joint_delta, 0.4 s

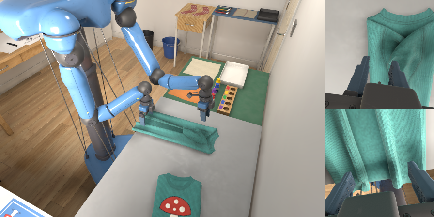R joints -47 -6 120 0 -114 47, 288 7 47, 0 0 -100, 0 -100 0, 94. L joints -13 30 84 -1 -106 3, 614 93 112, 14 -2 -99, -18 -98 0, 36. Torso joints 664. Base. Camera 730 -776 958, -29 67 -68, 92 40 1

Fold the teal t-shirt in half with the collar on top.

R512502508499491477500 L502501499501500491500 B500500500
